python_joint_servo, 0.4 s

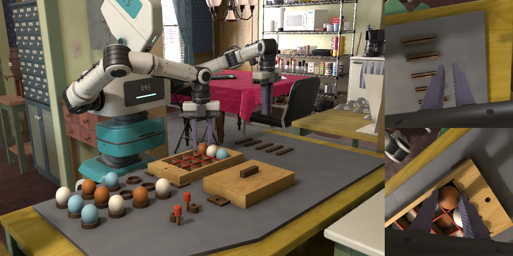R joints 120 5 -111 90 -59 74 -54, 413 30 59, 0 0 -100, 77 64 0, 40. L joints 121 58 -105 89 106 -101 26, 471 360 138, 0 0 -100, 9 100 0, 16. Torso joints 283. Base. Camera 1308 -964 494, -66 70 -26, 73 68 -3
right.servo_j([2.094, 0.080, -1.936, 1.574, -1.031, 1.297, -0.948])
right.gripper.move(0.040)
left.servo_j([2.114, 1.005, -1.839, 1.551, 1.850, -1.771, 0.446])
left.gripper.move(0.016)
torso.move(0.283)
base.move(0.000, 0.000, 0.000)

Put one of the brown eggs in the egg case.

right.gripper.move(0.056)
